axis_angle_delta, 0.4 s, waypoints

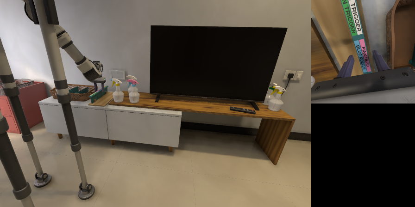R 720 56 487, 0 0 -100, -11 99 0, 52. Base. Camera -436 -726 905, 90 21 -38, 23 -97 3

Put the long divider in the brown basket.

position: 0.0 0.0 -0.9; rotation: -0.14 -0.92 -0.36 0.1; gripper: 3.7
